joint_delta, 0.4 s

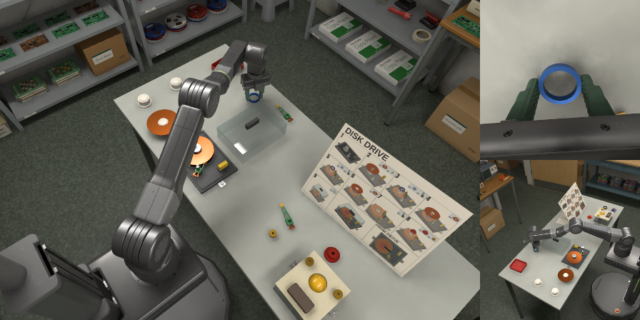R joints -31 78 20 0 82 -38, 744 343 26, -1 0 -100, 94 -35 -1, 50. Torso joints 492. Base. Camera 81 -389 1100, 33 41 -85, 79 -62 1

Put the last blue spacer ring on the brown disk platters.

R452369681500451547488 B500500500
